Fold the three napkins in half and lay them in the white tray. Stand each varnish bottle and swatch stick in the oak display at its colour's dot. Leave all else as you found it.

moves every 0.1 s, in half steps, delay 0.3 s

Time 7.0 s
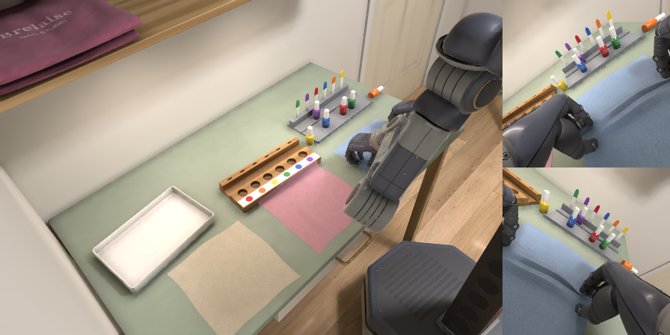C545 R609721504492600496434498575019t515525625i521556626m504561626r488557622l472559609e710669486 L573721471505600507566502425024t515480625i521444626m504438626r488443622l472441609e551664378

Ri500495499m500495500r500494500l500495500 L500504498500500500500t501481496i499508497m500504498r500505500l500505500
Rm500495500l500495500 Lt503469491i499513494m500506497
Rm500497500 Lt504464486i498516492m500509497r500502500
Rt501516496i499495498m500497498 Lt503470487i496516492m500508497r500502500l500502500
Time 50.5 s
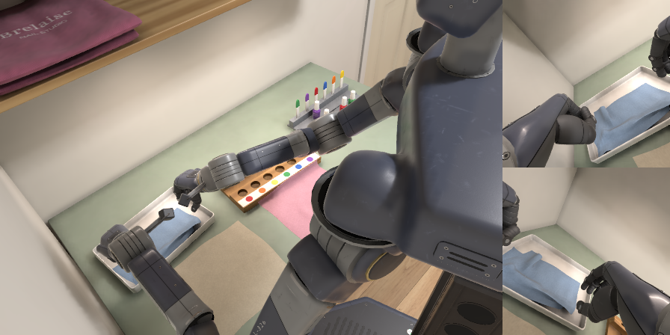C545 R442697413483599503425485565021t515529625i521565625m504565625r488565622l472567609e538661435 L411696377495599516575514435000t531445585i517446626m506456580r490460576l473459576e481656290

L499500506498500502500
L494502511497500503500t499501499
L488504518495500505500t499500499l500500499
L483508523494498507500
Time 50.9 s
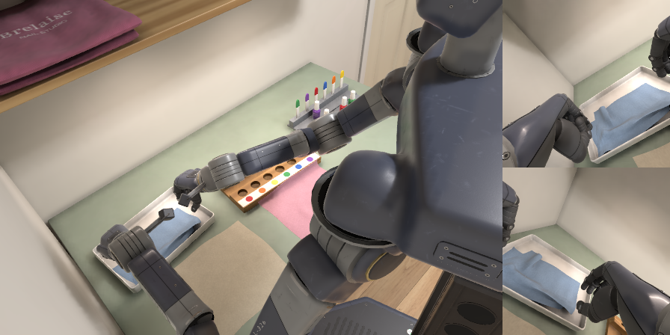C545 R442697413483599503425485565021t515529625i521565625m504565625r488565622l472567609e538661435 L411697377495599516575514435000t522455581i517451625m506456575r490460567l478461560e481656290

L478510528494498509500
L475512531492498510500
L472512535492498510500
L474512535492498510500
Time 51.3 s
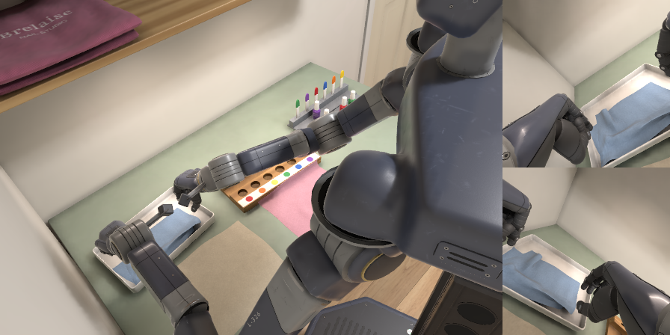C545 R442697413483599503425485565021t515529625i521565625m504565625r488565622l472567609e538661435 L407698381491599512575515435000t521455580i517452625m506456574r490460566l478461559e478655294

L475514533492498510500e477488542
L475518531492498510500e481490543
L480528524494498509500e488496538
L488536516496498507500
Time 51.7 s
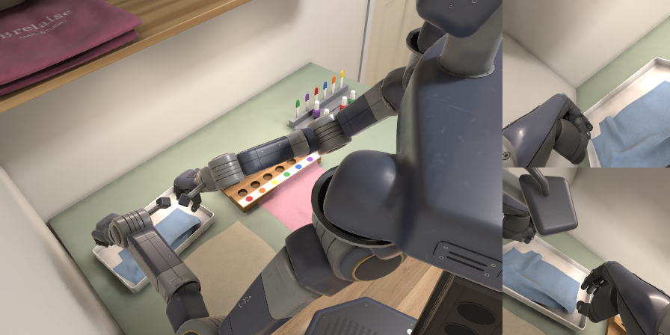C545 R442697413483599503425485565021t515529625i521565625m504565625r488565622l472567609e538661435 L400702389484599505574516435000t521455580i517452625m506456574r490460566l478461559e473654303

L494536507
R502498500 L502532502
L504524501
L502514500
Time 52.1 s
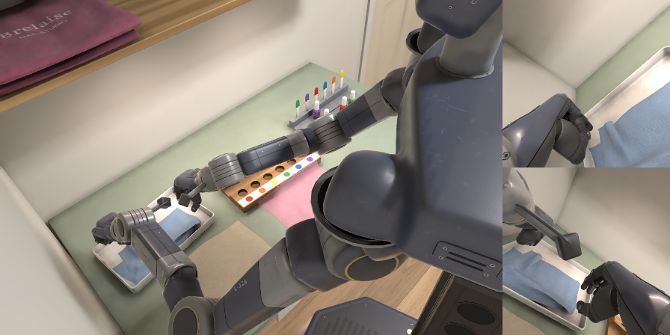C545 R442697413483599503425485565021t515529625i521565625m504565625r488565622l472567609e538661435 L395709393478598501574517435000t521455580i517452625m506456574r490460566l478461559e470653311

L502506500
hold
hold
hold
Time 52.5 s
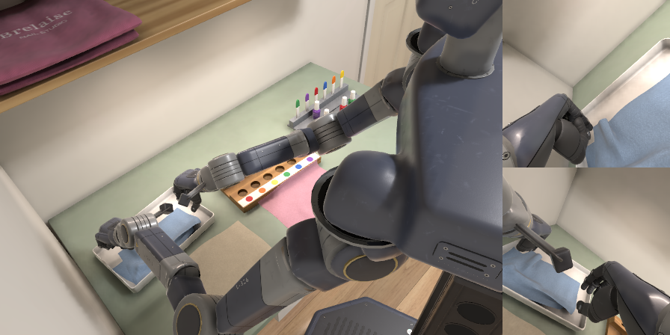C545 R442697413483599503425485565021t515529625i521565625m504565625r488565622l472567609e538661436 L395714393478598501574517436000t521455580i517452625m506456574r490460566l478461559e471654313

L502500500
L502504500
L502506502
L500510502
L500512502
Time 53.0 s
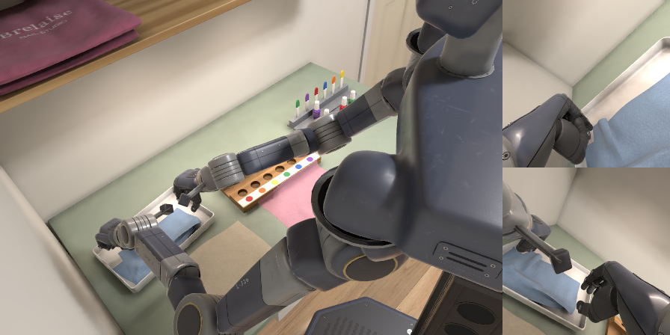C545 R442697413483599503425485565021t515529625i521565625m504565625r488565622l472567609e538661436 L395714393478598501574518436000t521455580i517452625m506456574r490460566l478461559e471654313

L500514502
L500514502
L499510504
L500506502
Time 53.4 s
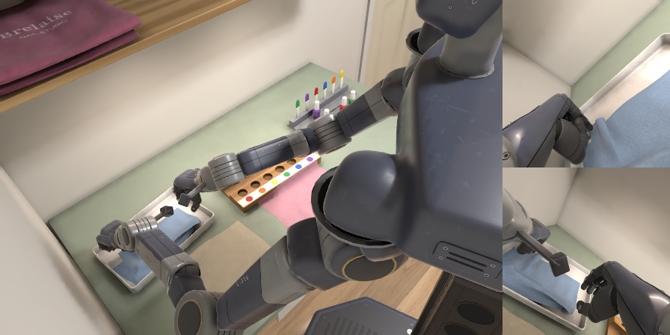C545 R442697413483599503425485565021t515529625i521565625m504565625r488565622l472567609e538661436 L394717394478598501574517436000t521455580i517452625m506456574r490460566l478461559e471655314

L500502500
L502500500
hold
hold
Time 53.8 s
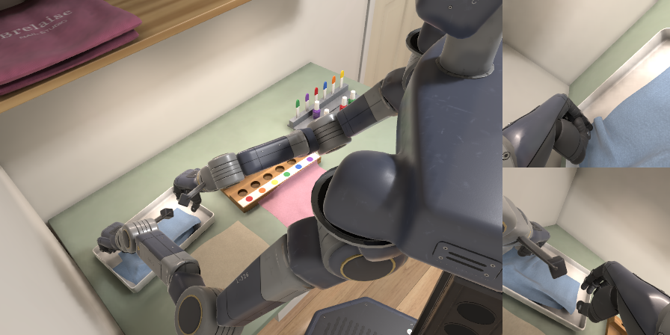C545 R442697413483599503425485565021t515529625i521565625m504565625r488565622l472567609e538661436 L394719394478598501574517436000t521455580i517452625m506456574r490460566l478461559e471655316

hold
L502502500
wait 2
L504500499
hold
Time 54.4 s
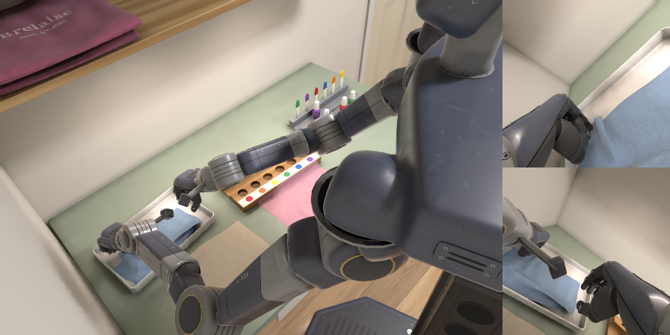C545 R442697413483599503425485565021t515529625i521565625m504565625r488565622l472567609e538661436 L394720394478598501574518436000t521455580i517452625m506456574r490460566l478461559e471655317

L502498500
hold
hold
L502500498
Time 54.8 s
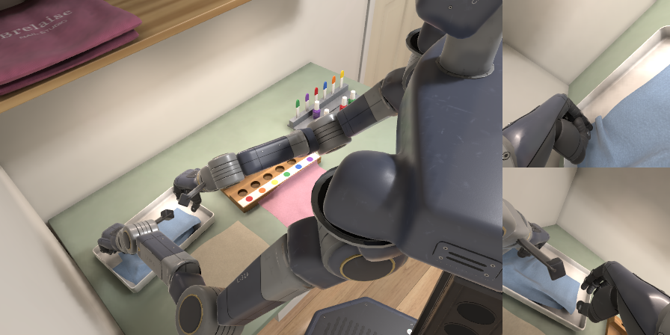C545 R442697413483599503425485565021t515529625i521565625m504565625r488565622l472567609e538661436 L394720394478598501574518436000t521455580i517452625m506456574r490460566l478461559e471655317

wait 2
L504500501
hold
L502500498
hold
L501500496
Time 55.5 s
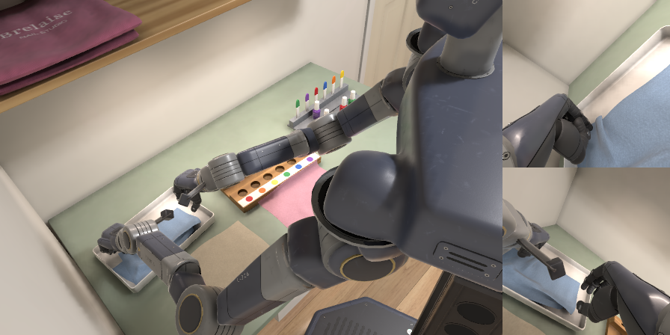C545 R442697413483599503425485565021t515529625i521565625m504565625r488565622l472567609e538661436 L394720394478598501574518436000t521455580i517452625m506456574r490460566l478461559e471655317

L499500494
L496500491
L496500489
L496500489
L496500489
L494500489
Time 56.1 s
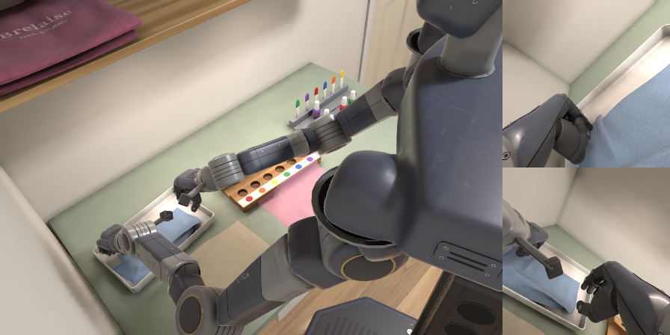C545 R442697413483599503425485565021t515529625i521565625m504565625r488565622l472567609e538661436 L393720393478598501574518436000t521455580i517452625m506456574r490460566l478461559e471655316

L496500489i500501500
L497500487
L498500489
L498498489
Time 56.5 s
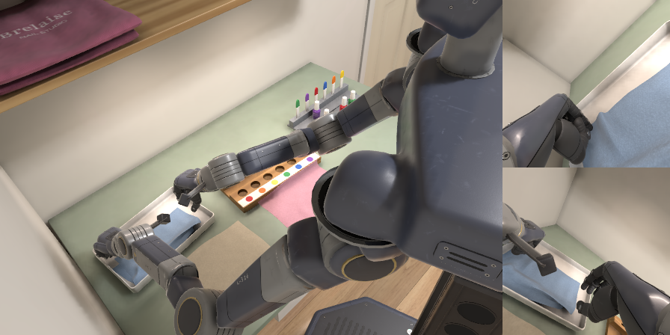C545 R442697413483599503425485565021t515529625i521565625m504565625r488565622l472567609e538661436 L392720391478598501574518436000t521455580i517452625m506456574r490460566l478461559e471654315

L499498487i500499500e495492497
L498498489e495492497
L498498491i500498501e496496499
L499498494e496498501
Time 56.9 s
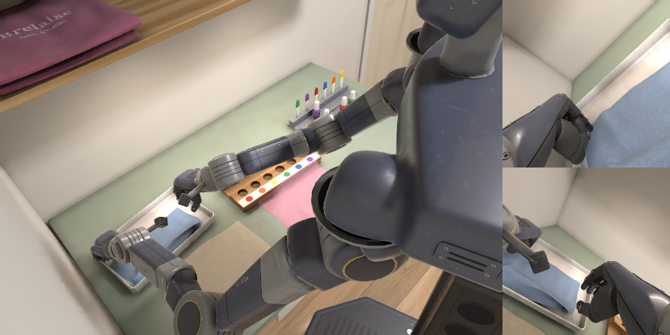C545 R442697413483599503425485565021t515529625i521565625m504565625r488565622l472567609e538661436 L391720388478598501574518436000t521456580i517454624m506456574r490460566l478461559e471654314

L501498496
Li499497501
hold
hold
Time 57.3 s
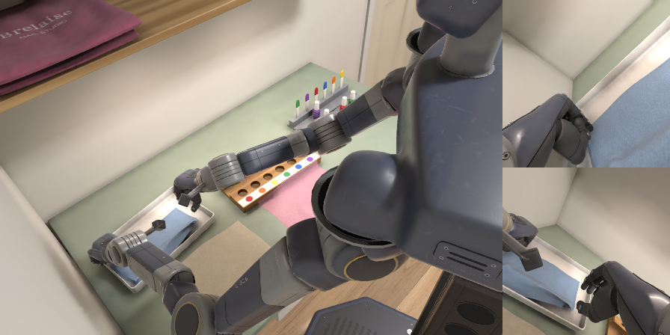C545 R442697413483599503425485565021t515529625i521565625m504565625r488565622l472567609e538661435 L390720386478598501574518436000t521456580i518453624m506456574r490460566l478461559e471653312

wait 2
L502492500
L502484500
L502476500i500501500
L506468501
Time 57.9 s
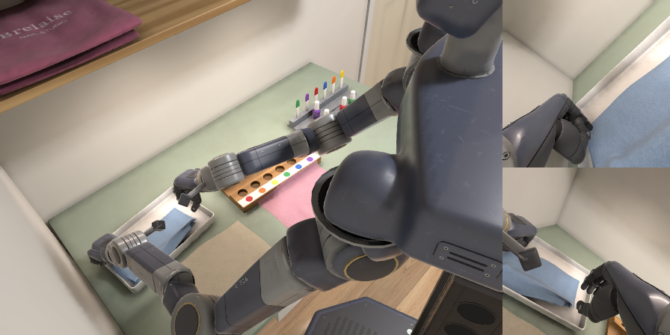C545 R442697413483599503425485565021t515529625i521565625m504565625r488565622l472567609e538661435 L390720386478598501574517436000t521456580i517451625m506456574r490460566l478461559e471653312

L513460499500500498500
L518458494503500497500
L525462489505502495500
L531468488506502493500
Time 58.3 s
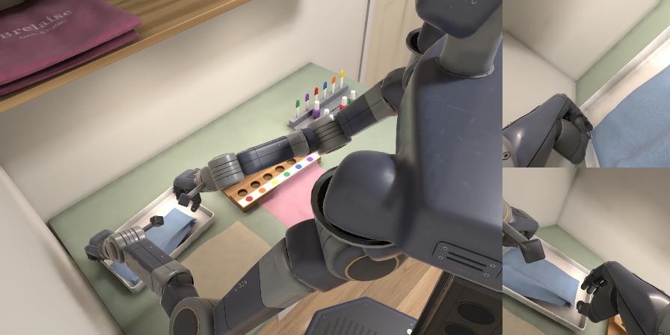C545 R442697413483599503425485565021t515529625i521565625m504565625r488565622l472567609e538661435 L390715386478598501574517436000t521456580i517452625m506456574r490460566l478461559e470653310

L535472487506502493500
L536474485506502491500e509498467
L536474483506502491500
L536472483506502491500
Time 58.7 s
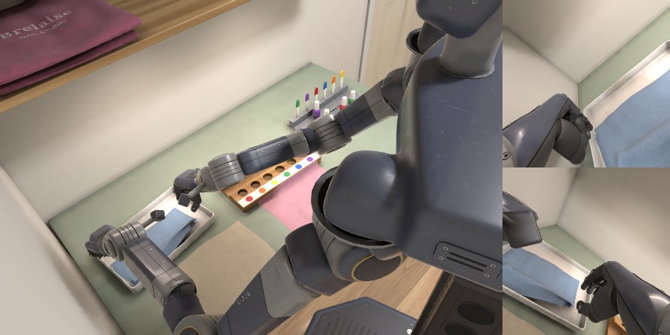C545 R442697413483599503425485565021t515529625i521565625m504565625r488565622l472567609e538661435 L395707384482598505575517436000t521456580i517452625m506456574r490460566l478461559e472653304

L536474485508502491500
L534476485508502491500
L532478486506502491500
L527480489504502493500
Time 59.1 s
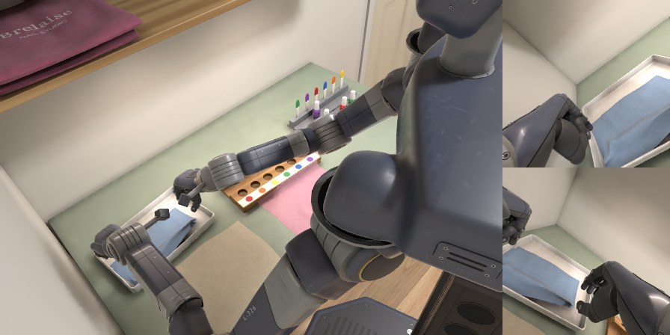C545 R442697413484599503425486565021t515529625i521565625m504565625r488565622l472567609e538661435 L403702380488599510575516435000t521456580i517452625m506456574r490460566l478461559e476654296

L520484492503500495500
L515488495503500497500
L509494496
hold
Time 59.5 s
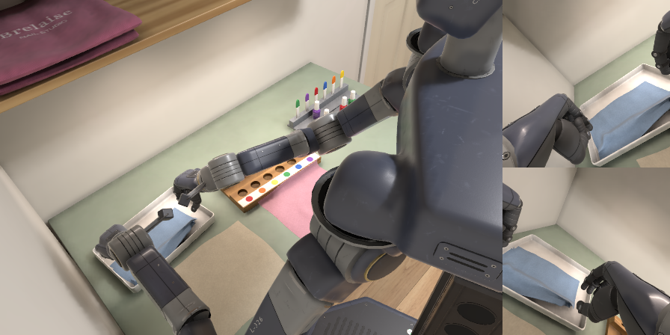C545 R442697413483599503425485565021t515529625i521565625m504565625r488565622l472567609e538661435 L409697378494599515575514435000t521456580i517452625m506456574r490460566l478461559e479655291

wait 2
Lt500500502i500497501
Lt499502518i499483504m499499511
Lt497519538i501465504m498486534
Lt495542540i504455500m499463546l501500500
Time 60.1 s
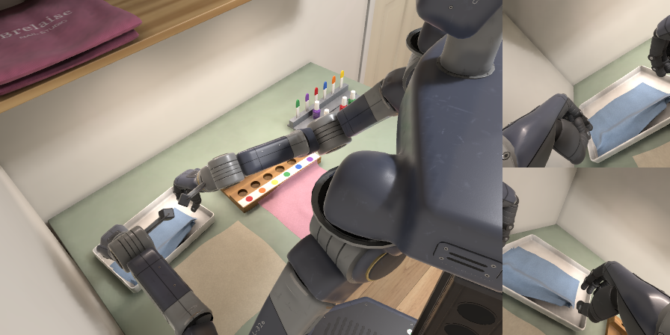C545 R442697413483599503425485565021t515529625i521565625m504565625r488565622l472567609e538661436 L411696377495599516575514435000t521456580i517452625m506456574r490460566l478461559e481655290

Lt495551522i505463496m501443535
Li506477496m502453515
Lt499517498i504489497m501474502
Lt500507499
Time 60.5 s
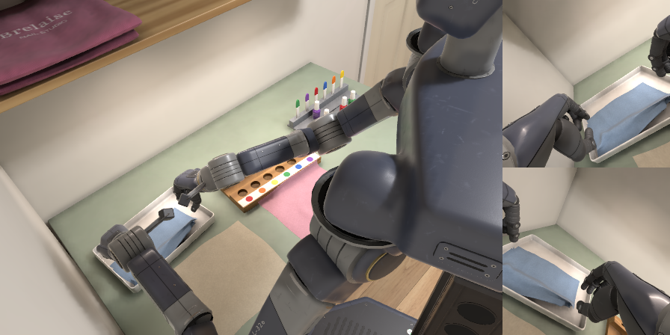C545 R442697413483599503425485565021t515529625i521565625m504565625r488565622l472567609e538661436 L411696377495599516575514435029t518474619i518418629m505442611r490460566l478461559e480655290

hold
hold
Rt500498500i500502501m500501500
Rt500490501i501512502m500507501r500495497l501499500
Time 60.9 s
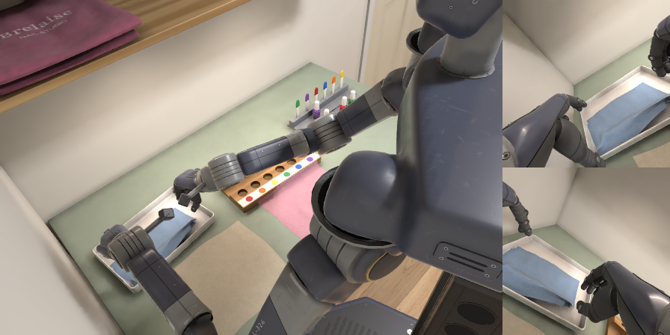C545 R442697413483599503425485565021t515529625i521565625m504565625r488565622l472567609e538661436 L411696377495599516575514435096t515512623i524394624m506394626r490460566l478461559e480655290

Rt500476502i502526502m501520503r501482485l504487494
Rt500468500i502530500m502528502r502473464l507474479
Rt500470497i502526497m502528500r502482454l506474462
Ri501515496m501522497r501494467l502489462
Rl500499478
Ri500503499l500501489
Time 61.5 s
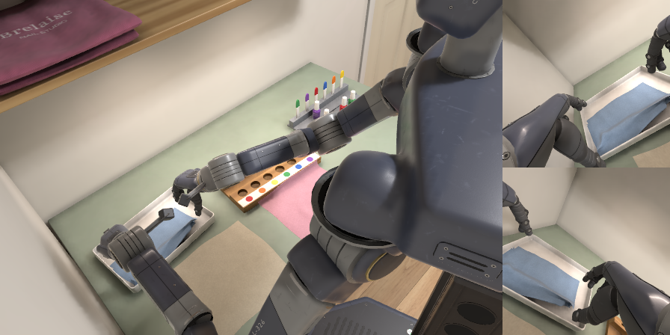C545 R442697413483599503425485565067t515506627i523591628m505584628r489545603l476551601e538661436 L411696377495599516575514435096t515512623i524394624m506394626r490460566l478461559e480655290

Rr500500498
R506498499t500512501i500493500m500492500r500501496 L506498499t500487501i500508501m500508499
R513500497498500500500t500516502i500488501m500488500 L511498498t500484501i500512501m500511499
R520500494498502498500t500514501i500488500m500488500 L518500494498502500500t500486501i500513501m500512500e504498491
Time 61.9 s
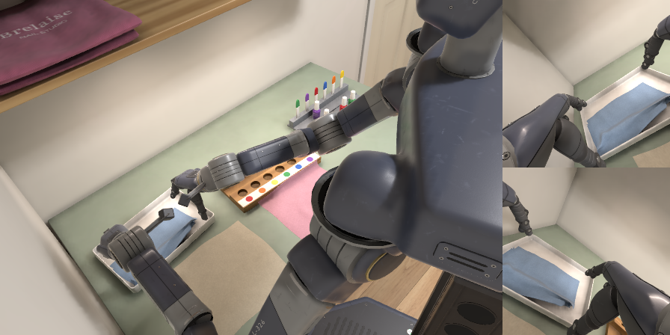C545 R442697413483599503425485565096t515488623i523602625m506606626r490539570l479539563e538661436 L411696377495599516575514435096t515512623i524394624m506394626r490460566l478461559e480655290

R527500489t500510500i500490500m500488500 L525502489t500488500i500511500m500513500e507498487
R536502485500502498500t500509500i500490500m500488500 L530500486498502500500t500487500i500511500m500512500e515504485
R543504482501504496500t500511500i500489500m500488500 L536502483496504499500t500487500i500510500m500512500
R545504481499504496500t500510500i500490500m500488500 L539502482496504499500t500489500i500511500m500512500
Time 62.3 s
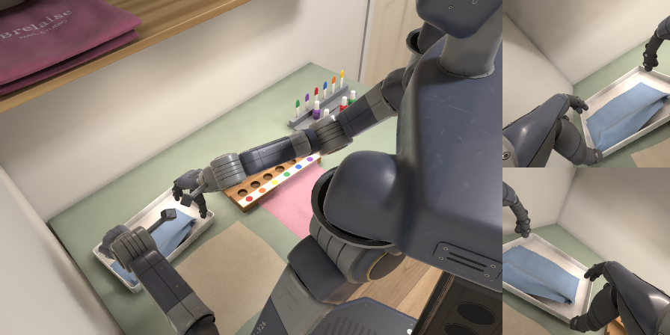C545 R444697413484599502426487566076t515503625i523592626m506595625r490540566l479539560e539662435 L413697376495599515575514435076t515497624i524407626m506405625r490460566l478461559e481656289

R545504481t500509500i500489500m500488500 L539502482496504499500t500491500i500511500m500512500
R546504483499504496500t500509500i500494500m500495500 L541506482496504499500t500500499i500502500m500501500
R545506483t500503500i500494500m500495500 L538506484496502499500t501487497i499507498m500506498r500500498l501499499
R545508481499504496500t500504500m500496500e515510495 L538508484497502497500t500499500i500503500m500502500r500500499l501500500
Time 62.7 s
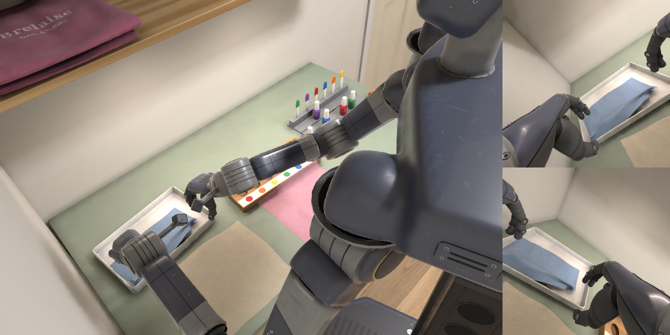C545 R452697409487599503427488567049t515515625i523579626m506579626r490540566l479539560e543665434 L420697373496599513573512433046t515482625i524421626m506421625r490460566l478461559e486657285

R545510481t501507498i500494499m500495499l500500499e515510495 L538510484497504497500t501490498i499508499m500507499r500500499l500500499
R543512480498504498500t500502499i500499499m500499499 L538512484496504499500t499503501i500501500m500501501r500500501l500500501
R543514480498504498500i500501500 L538514484496504499500t500495499i500503499m500503499r500500501l500499500
R543516482501504496500m500501501 L538514486t501485496i500508498m500507498r500499498l500499498e526504485
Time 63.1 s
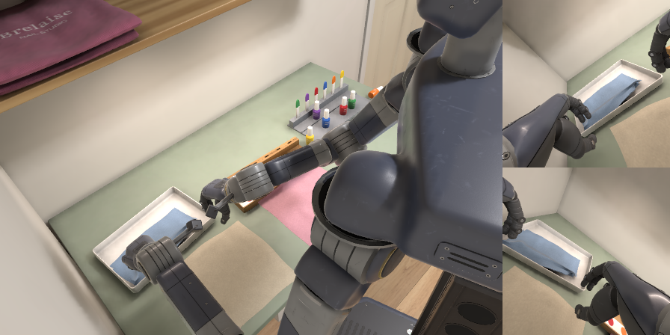C545 R462699405489599502428491569033t515522625i523570626m506571626r490540566l479539560e548669433 L428699369497599511572510431029t516473623i523429625m506429624r490460565l479461559e493660282

R543518482 L538516486498504500500t500499500i500501500m500501500r500500499l501500500e526502485
R543518482498502498500 L536518485496504499500t499509502i500496501m500497501r500500501l500501501
R543518482497504497500 L536518485497504497500m500495502l500500501
R543520482498504498500 L535518487l500500501
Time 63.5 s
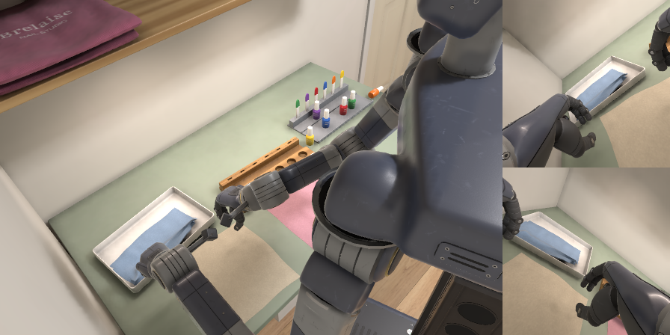C545 R471702400491600502430492571030t515525624i523569625m506570625r490540566l479539559e553672431 L436702365498600509570508429018t516467622i523434624m506434624r490460565l478460558e500662278

R541520482498504498500 L535518487498504500500
R538518484 L533518487498504500500
R533516487500502498500 L529516488498502498500
R527512489500502498500e511504496 L524512491498502498500
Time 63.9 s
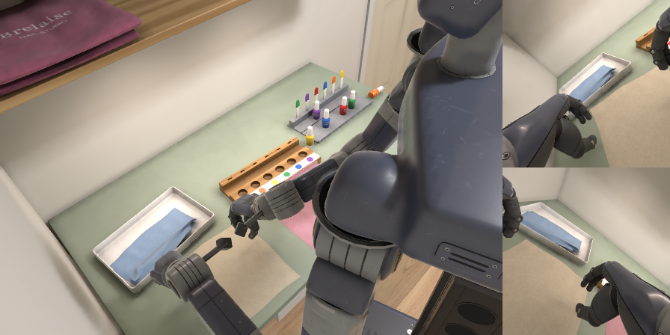C545 R481707396493600501432494573031t515524624i523570626m506570626r490540566l479539559e559675428 L443706362499600507568506427029t515475624i523431625m506430625r490460566l478461559e507663276

R520510492498502498500l500500501 L518506494498502500500e499488487
R513506497 L511504496e492486488
hold
hold
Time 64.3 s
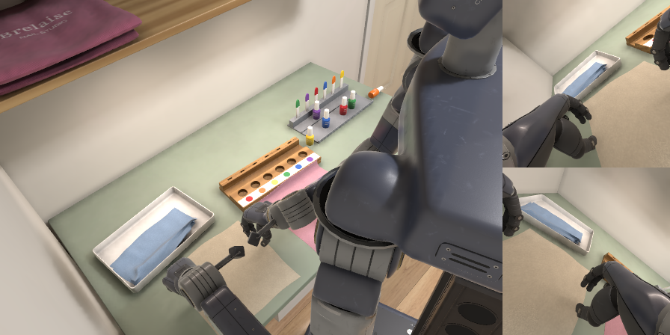C545 R488710393494600501433496574031t515524624i523570626m506570626r490540566l479539559e564677426 L450710359500600506567504426030t515476624i523431625m506430625r490460566l479461560e512662273

L502498500
hold
R502500500 L502500500
R502504500 L502504500
R502508500 L502508500
R504512501 L504512501e492496498
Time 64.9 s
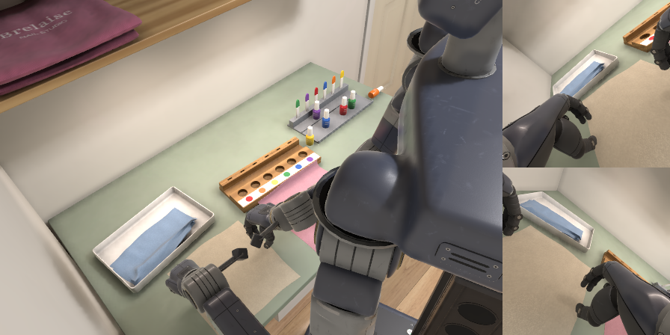C545 R489711392495600500434497575031t515524624i523570626m506570626r490540566l478539560e565677425 L451711359500600505566504425030t515476624i523431625m506430625r490460566l479461560e512660271

R504516501 L504516501e487492495
R502520502 L502518500e487490495
R502522502 L502520500e492496500
R502522500 L504522501e497502503
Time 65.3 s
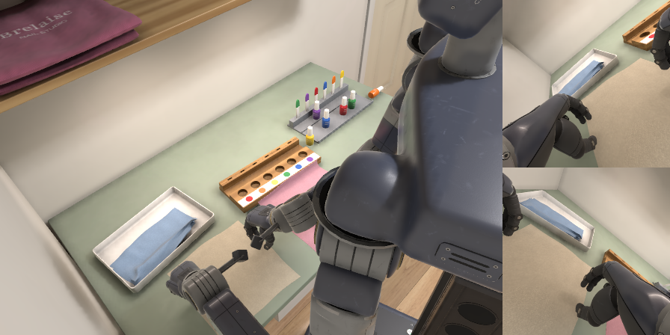C545 R489713392495600500434497575031t515524624i523570626m506570626r490540566l478539560e566678425 L451713359500600505566504425030t515476624i523431625m506430625r490460566l479461560e511660271

R502522500 L503520503
R502518500 L502518502
R504514501 L502514500
R504510501 L502510498
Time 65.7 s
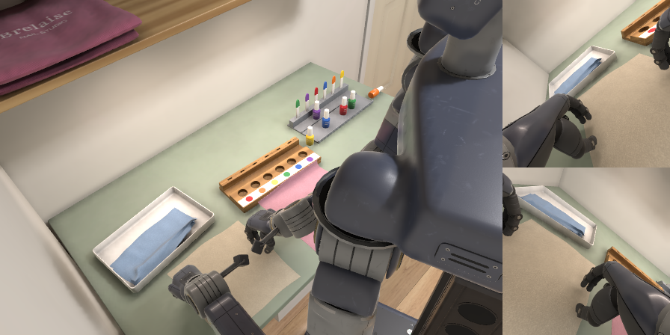C545 R489718393495600500434497575031t515524624i523570626m506570626r490540566l478539560e568678425 L451718359500600505566504425030t515476624i523431625m506430625r490460566l479461560e510659271

R502504500 L502504500
Rt500500501
hold
hold
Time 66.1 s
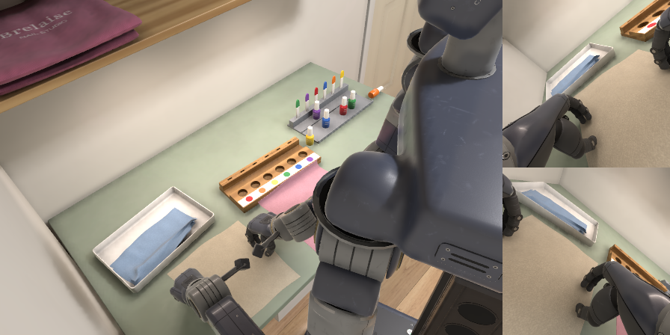C545 R489721393495600500434497575030t515524624i523570626m506570626r490540566l478539560e569678424 L451721359500600505566504425030t515476624i523431625m506430625r490460566l479461560e510660271

R502506502
Lt501501501
R502506500t500499500
Rt500505500i500495500m500494500 Lt501496500i500503500m500505500
Lt500495500
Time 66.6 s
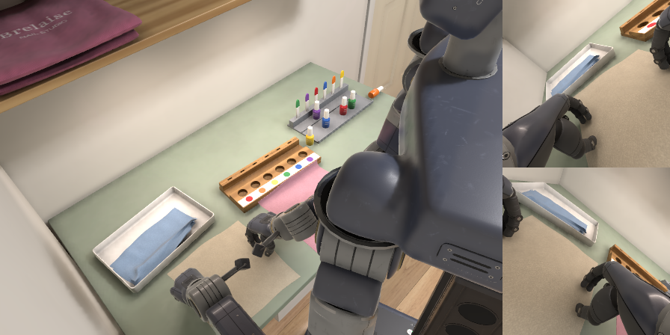C545 R489721393495600500433497575030t515524625i523570626m506570626r490540566l478539560e569678424 L451721359500600505566504425030t515476624i523431625m506430625r490460566l479461560e510660271

Rt500505500i500494500m500494500 Lt500495500i500504500m500505500
Rt500506500i500494500m500494500 Lt500494500i500504501m500505500
Rt500506500i500494500m500494500 Lt501494500m500505500
Rt500501499i500494499m500494499 Lt501493499i500505500m500505500
Ri500494499m500494499 Lt501492499i500507499m500505500
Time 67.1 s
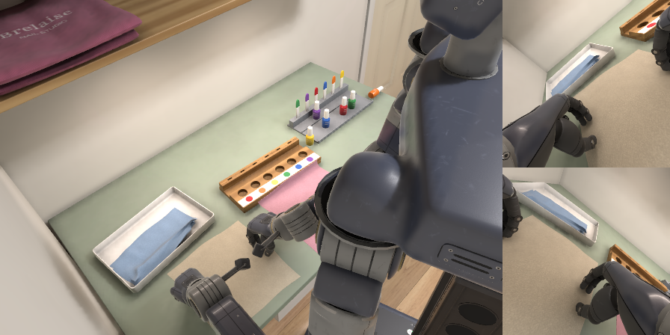C545 R489721392495600500433497575023t515526625i523564626m506564626r490540566l478539560e569678424 L451721359500600505566504425025t514474625i523434625m506435625r490460566l479461560e510660271

Ri500495500m500495500 Lt500492499i500506500m500505500
Ri500496500m500495500 Li500505500m500505500
Ri500496500m500495500 Lt500494500i500505500m500505500
Ri500495500m500495500 Lt500493500i500506500m500505500
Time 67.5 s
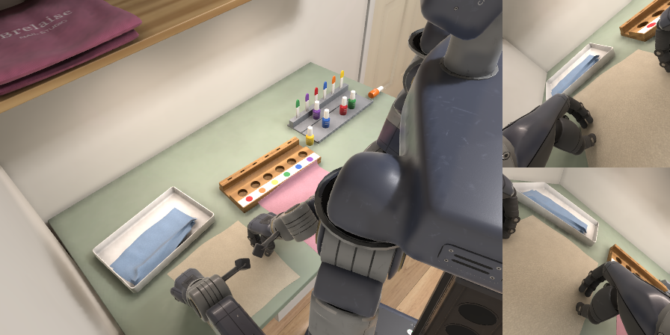C545 R489721392495600500433497575016t515527625i523558625m506557625r490540566l478539560e569678424 L451721359500600505566504425017t515471625i523439626m506441625r490460566l479461560e510660271

Rm500495500 Lt500493500i500506500m500505500
Rt500503500i500496499m500498500 Lt501490499i500506499m500505500
Rt501508499i499498499m500498499l500500499 Lt501489499i500505499m500504500
Rt501513498i499497499m500496498r500500497l501500497 Lt501489499
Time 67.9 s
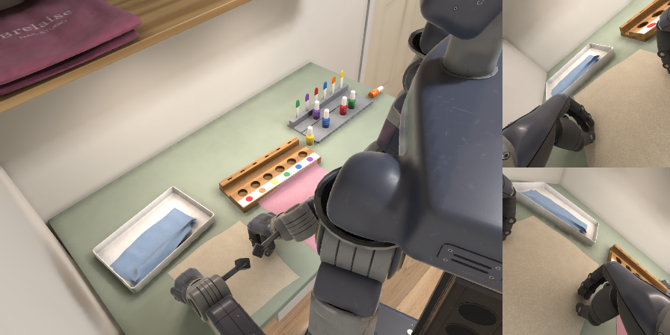C545 R489721392495600500434497575011t515525624i524552626m506550626r490540566l478539560e569678424 L451721359500600505566504425005t514467626i524446626m506448626r490460566l479461560e510660271

Rt501514497i499497499m500496497 Li500501500
Rt501511498i499496499m500496498r500500497l501501497 Lt501490497i499503499m500503498r500500499l500500499
Rt500507498r500500497l501501497 Lt501485495i498506498m500505497r500500497l501500497
Ri499497499r500500497 Lt501483495i498506498m500506497
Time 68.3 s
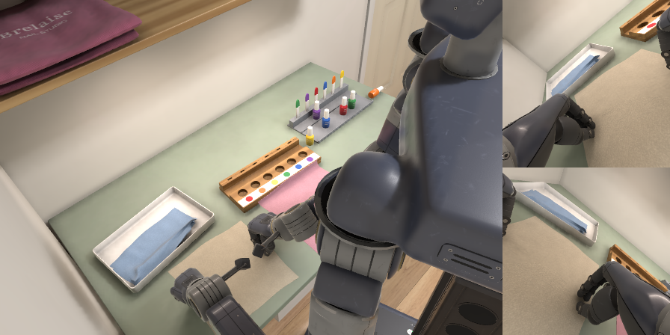C545 R489721392495600500433497575003t515529624i523548625m506547625r490540565l479539559e569678424 L451721359500600505566504425000t515462626i524452625m506452626r490460566l479461560e510660271

Rt501507498m499497499r500500497l500500498 Lt501484495r500500497l501499497
Ri500498499r500501497l500500498 Lt501484495r500500497
Rl500500498 Lr500500497l500500498
Rr500501498l500501498 Lr500500497l500500498
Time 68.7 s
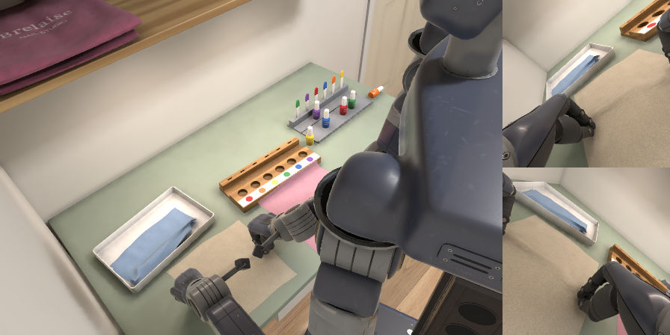C545 R489721392495600500433497575000t515535623i522545624m506544623r490540561l479540555e569679424 L451721359500600505566504425000t515460626i524453625m507453626r490460564l479461557e510660271

Rr500501498 Lr500500497l500500498
R502500500500500500500l500501499 L502500500l500499498
Rr499501499l500501499 Lr500499498l500499498
Rr499502499 Lr500499498l500499498
